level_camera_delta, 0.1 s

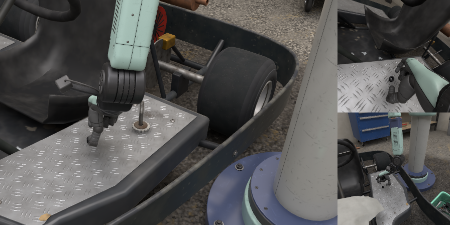R -157 652 717, -26 96 -13, -16 9 98, 26, tips 16 18 106, 17 76 107, 6 43 74, -10 40 66, -22 39 59. Camera 926, 2 63 78, 100 -3 0

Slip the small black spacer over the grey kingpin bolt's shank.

R499503502500500500498t501502500i500498500m500500499r500500500l500500500
